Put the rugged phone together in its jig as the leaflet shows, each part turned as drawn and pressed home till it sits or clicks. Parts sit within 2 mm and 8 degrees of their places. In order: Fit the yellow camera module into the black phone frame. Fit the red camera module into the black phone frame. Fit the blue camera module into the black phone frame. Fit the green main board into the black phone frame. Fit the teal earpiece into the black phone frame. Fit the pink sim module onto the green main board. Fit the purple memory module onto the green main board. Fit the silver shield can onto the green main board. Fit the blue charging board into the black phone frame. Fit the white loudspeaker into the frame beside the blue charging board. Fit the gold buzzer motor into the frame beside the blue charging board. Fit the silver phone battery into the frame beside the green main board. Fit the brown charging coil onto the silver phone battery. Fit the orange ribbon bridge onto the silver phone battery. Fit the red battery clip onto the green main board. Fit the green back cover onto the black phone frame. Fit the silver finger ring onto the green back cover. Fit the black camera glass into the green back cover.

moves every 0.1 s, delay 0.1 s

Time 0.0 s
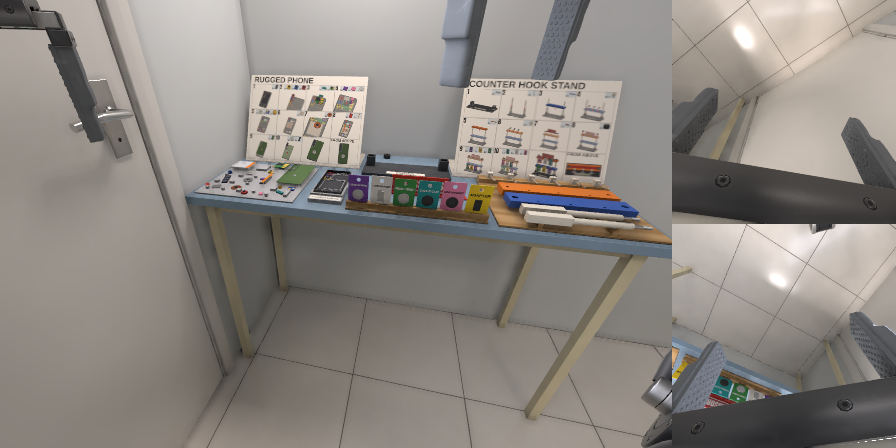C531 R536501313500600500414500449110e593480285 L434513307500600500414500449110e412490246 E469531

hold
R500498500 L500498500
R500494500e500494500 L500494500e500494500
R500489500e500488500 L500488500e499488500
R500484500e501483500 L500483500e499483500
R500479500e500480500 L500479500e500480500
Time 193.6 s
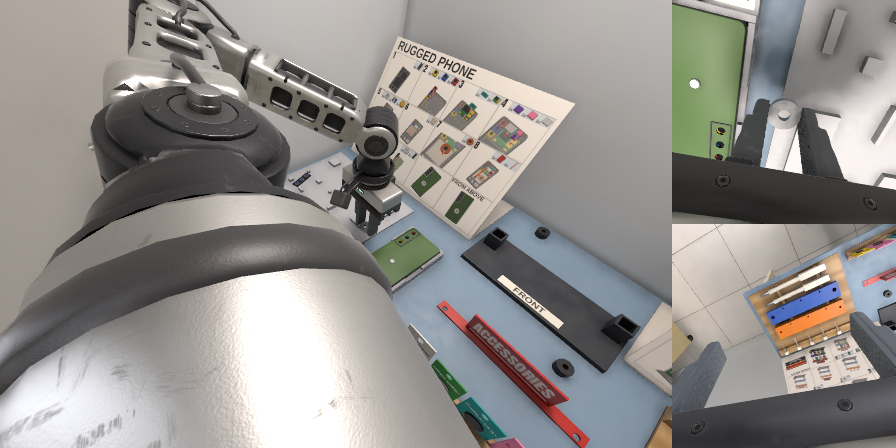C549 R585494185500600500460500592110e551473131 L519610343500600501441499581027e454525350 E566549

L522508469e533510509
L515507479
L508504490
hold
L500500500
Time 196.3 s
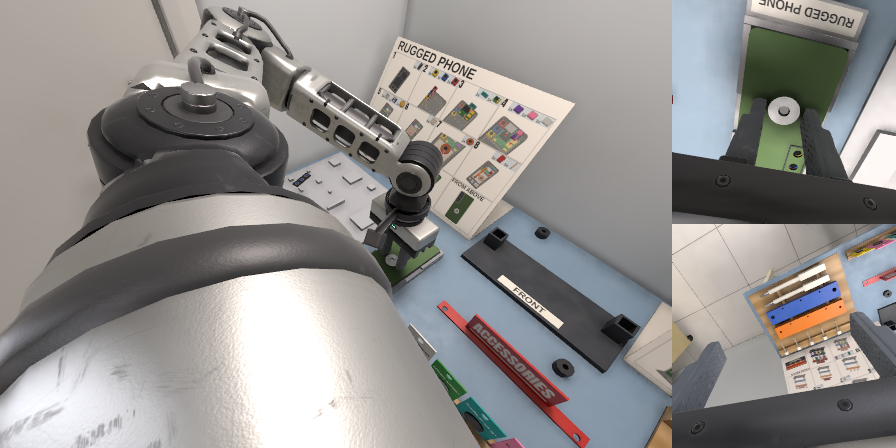C549 R585495185500600500460500592110e551473131 L529613329500600500441500581032e468530354 E566549

L481493527500496500500
L475493535500495500500
L472494539500495500500
L471495539500495500500
L471497539500495500500
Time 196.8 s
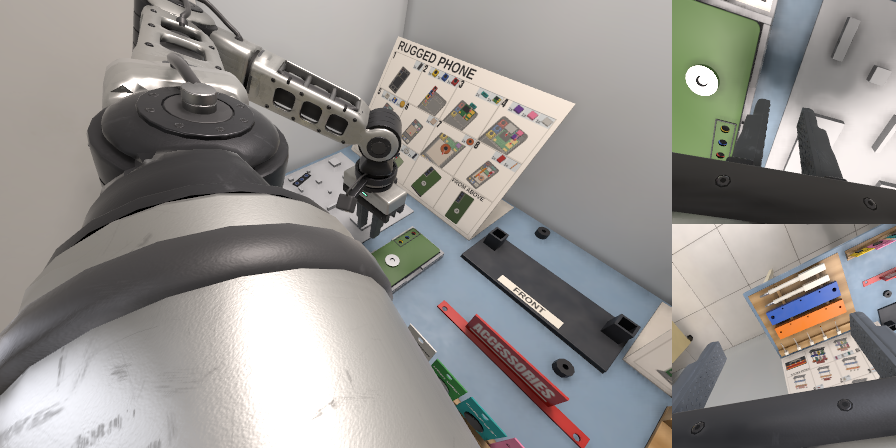C549 R585494185500600500460500592110e551473131 L517609346500600500435500576026e453525350 E566549

L471499539501494501500
L471500539501494501500e482498491
L472501539500495500500
L472503539500495500500
L471504539500495500500
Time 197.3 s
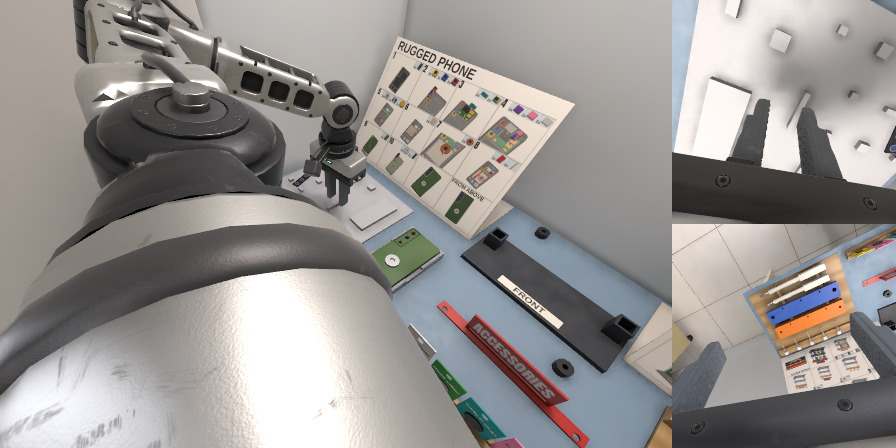C549 R585495185500600500460500592110e551473131 L501609368500600500427500569026e441522344 E566549

L471505539500495500500
L471507539501495500500
L472510538501495500500
L474512536500495500500
L479511528500496501500
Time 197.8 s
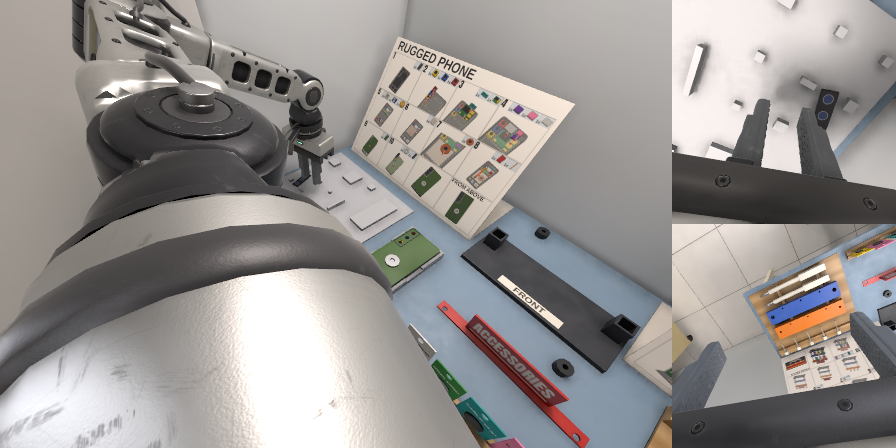C549 R585495185500600500460500592110e551473131 L485613389500600500421501561026e441522344 E566549

L487509519501497501500
L493505509
L498501503
hold
hold
hold
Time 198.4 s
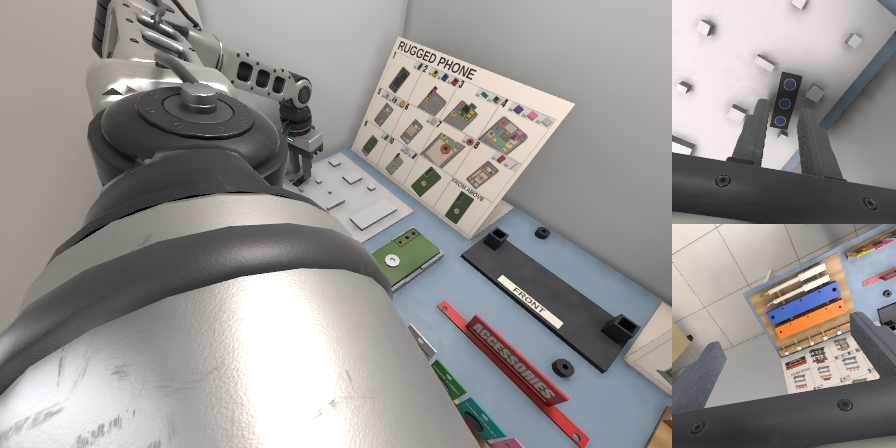C549 R585495185500600500460500592110e551473131 L480616397500600500419500558026e445523346 E566549

hold
hold
L500501499
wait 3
L500504500
L499507500
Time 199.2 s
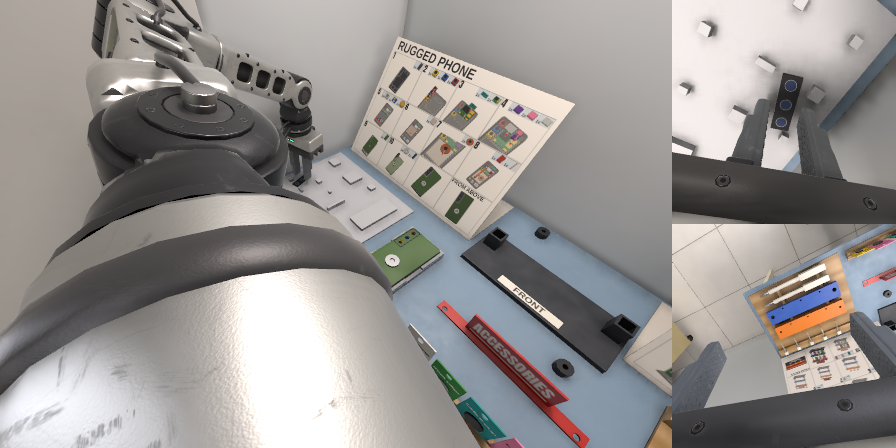C549 R585495185500600500460500592110e551473131 L480617396500600500419499558026e445523346 E566549

L500507501
L501506500500500499500
L500504500
L499502500
hold
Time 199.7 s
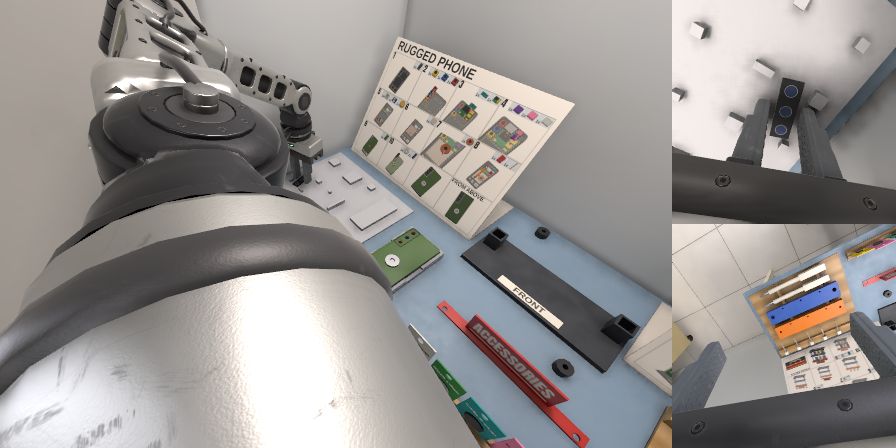C549 R585495185500600500460500592110e551473131 L480620396500600500419500558026e446524347 E566549

hold
hold
L500500500500500500489
hold
hold
hold
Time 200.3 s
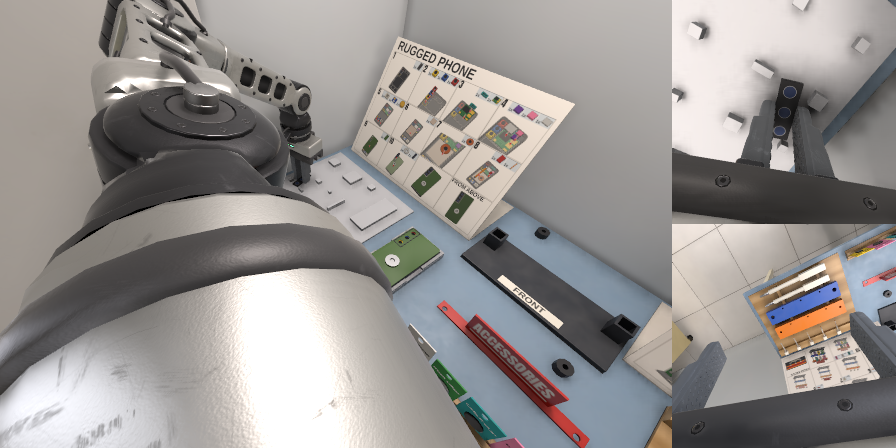C549 R585495185500600500460500592110e551473131 L479620396500600500419500558017e446524347 E566549

hold
L500500500500500500497
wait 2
L500493500
L501487499
L507486494500501500500
L515488487500502500500e493500497
L526488478500504500500e494501497
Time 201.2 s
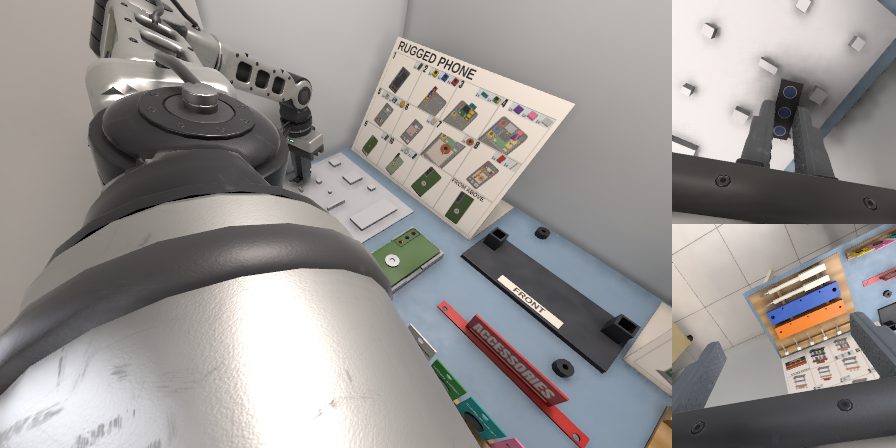C549 R585495185500600500460500592110e551473131 L481616395500600500419500559017e444523346 E566549

L535487470500505500500e497500498
L539488467500506500500e502500501
L539491466499506500500e507502504
L540495465499506500500
L540497465500506500500
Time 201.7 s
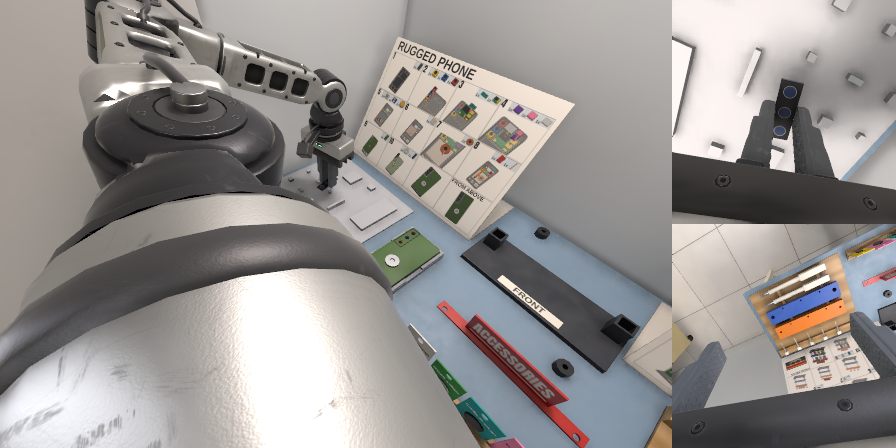C549 R585495185500600500460500592110e551473131 L499609379500600500425500566017e444523346 E566549

L540498465500506500500
L540500466499506500500
L540502466499506500500
L540504465500506500500
L539506465500506499500
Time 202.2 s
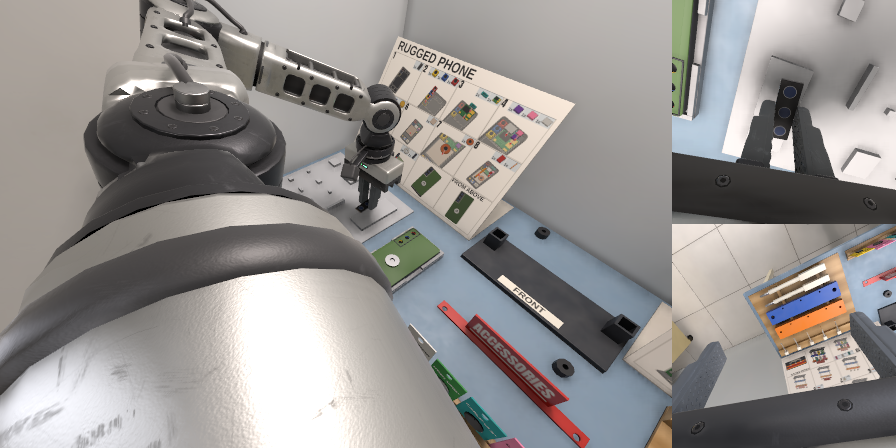C549 R585495185500600500460500592110e551473131 L521609360500600500433500575017e456526351 E566549

L538508467499506499500
L530509474499505500500
L520508483500503500500
L509504492
hold
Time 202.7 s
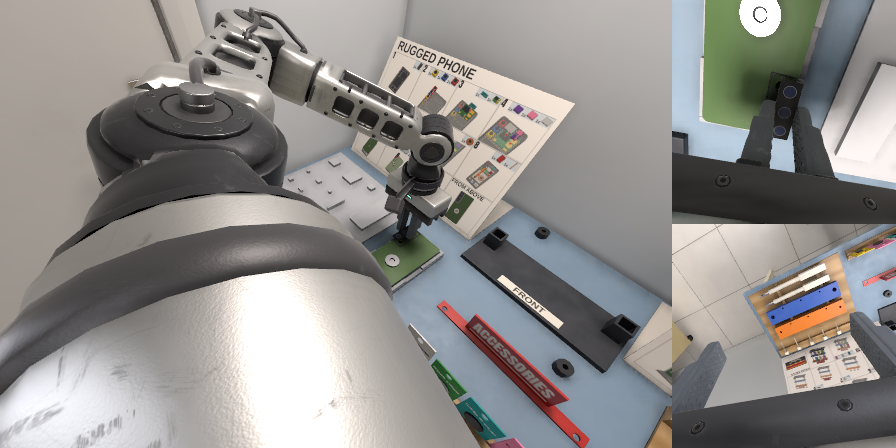C549 R585495185500600500460500592110e551473131 L539613345500600500441500581017e473531355 E566549

L500500500
hold
L500500500500501500500
L501501500
L501503500e503496501
L500503500e502496501
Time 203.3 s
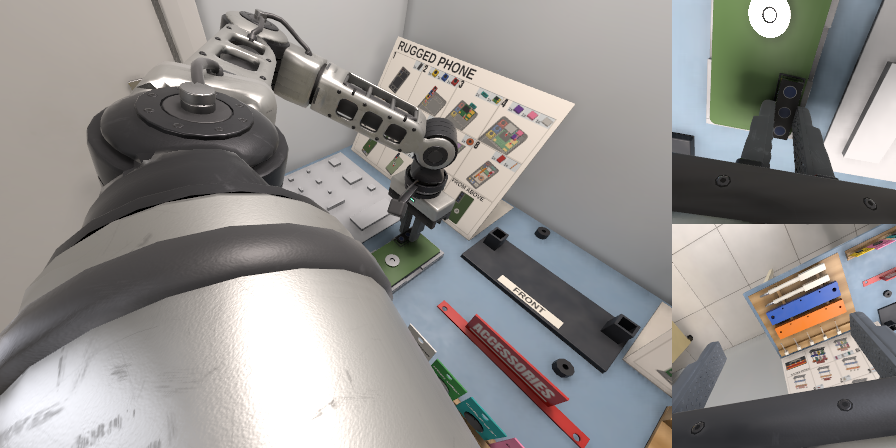C549 R585495185500600500460500592110e551473131 L540613344500600500442500581017e474531355 E566549

L500502500e501500500
L500503500
L500503500
L500502500
L500502500
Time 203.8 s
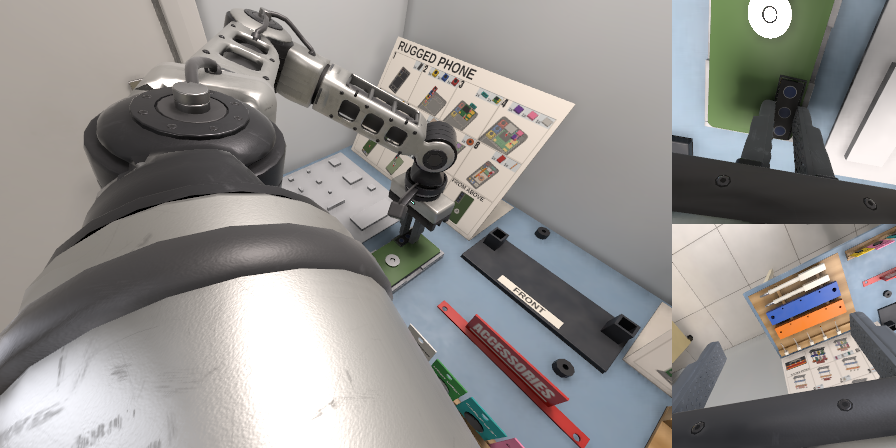C549 R585495185500600500460500592110e551473131 L540615344500600500442500581017e475531355 E566549

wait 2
L500501500500500500504
L500500500
hold
L500499500
L500496500
L500493500
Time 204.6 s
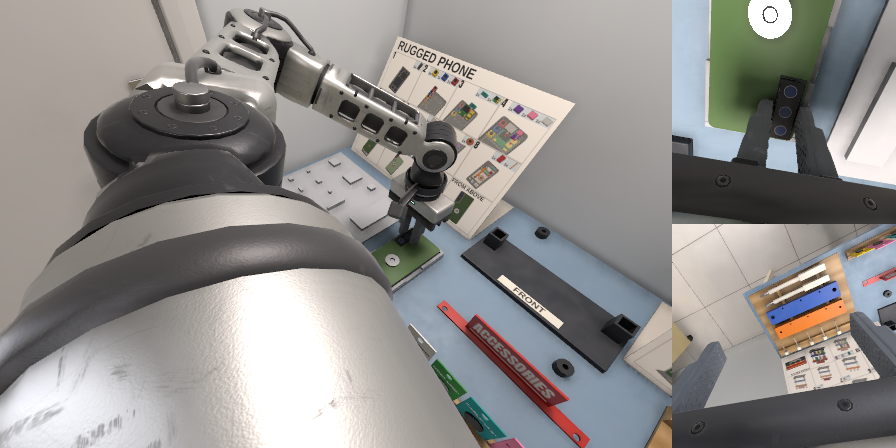C549 R585494185500600500460500592110e551473131 L540615344500600500442500581021e475531355 E566549

L500495500
L500498500
hold
hold
L500495500500500500540
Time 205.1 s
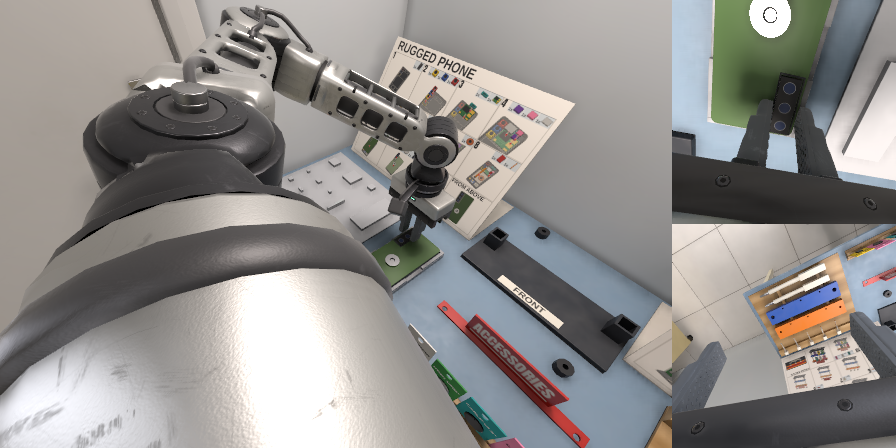C549 R585494185500600500460500592110e551473131 L540613344500600500442500581021e474530355 E566549

L499490499500500500540
L496488497500500500540
L490487494500500500540
L484481489500500500540
L479474485500500500517
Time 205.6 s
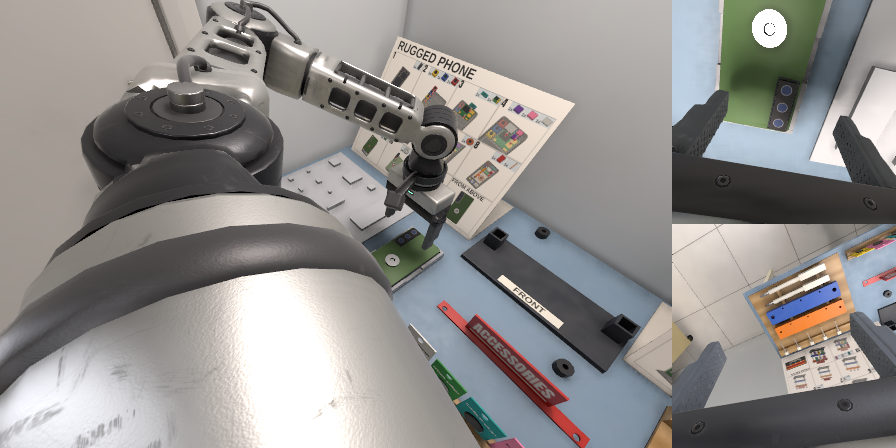C549 R585495185500600500460500592110e551473131 L537607342500600500442500581104e470529355 E566549

L477471483
L476472483
L477472483
L478473484
L482479487
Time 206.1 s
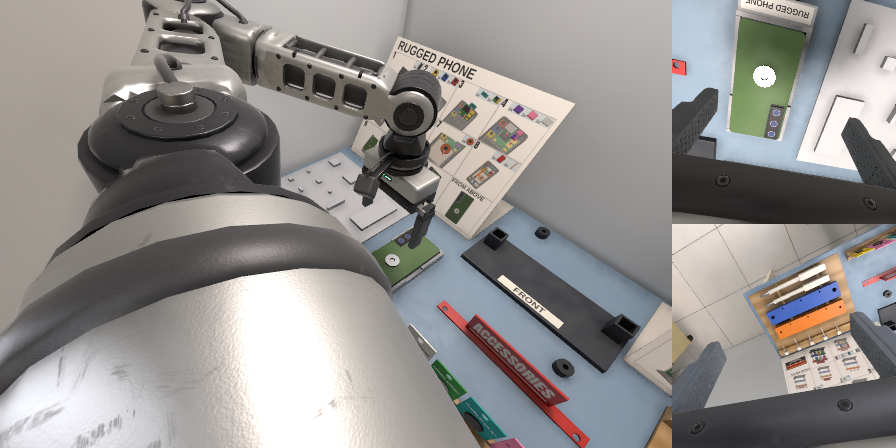C549 R585495185500600500460500592110e551473131 L524591333501600500442500581110e456525351 E566549

L487486491
L494493496
hold
hold
hold
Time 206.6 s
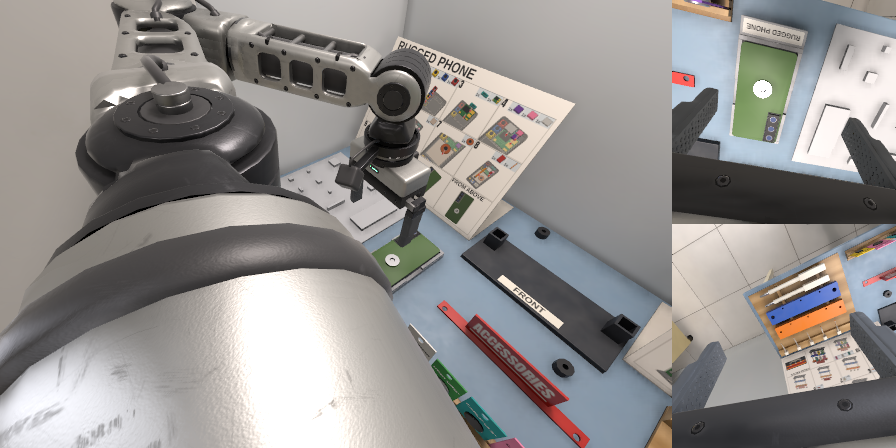C549 R585495185500600500460500592110e551473131 L519585330500600500442500581110e450524349 E566549

L500500500
hold
hold
hold
hold
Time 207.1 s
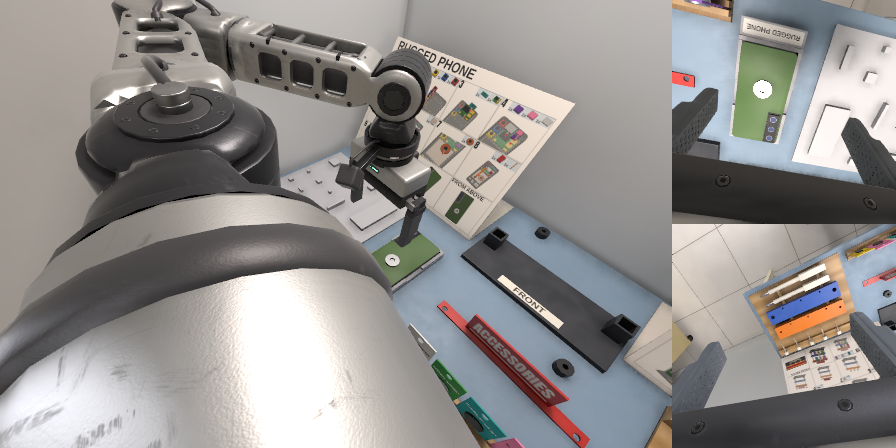C549 R585495185500600500460500592110e551473131 L519585330500600500442500581110e450524349 E566549

hold
hold
hold
hold
hold
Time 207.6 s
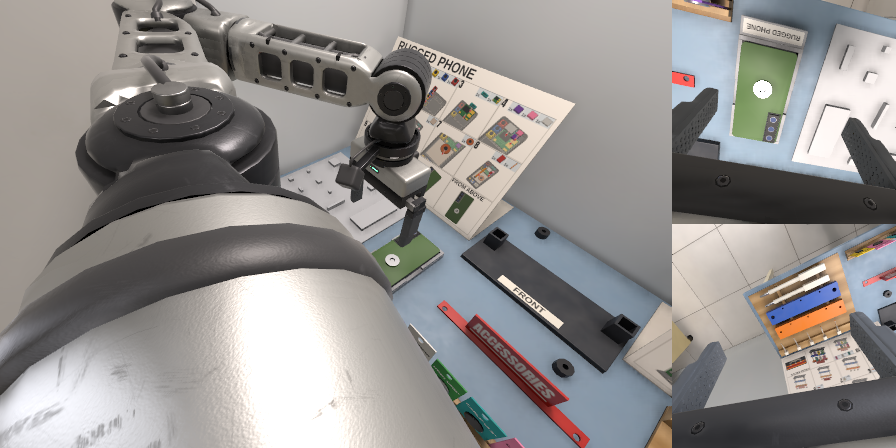C549 R585495185500600500460500592110e551473131 L519585330500600500442500581110e450524349 E566549

done
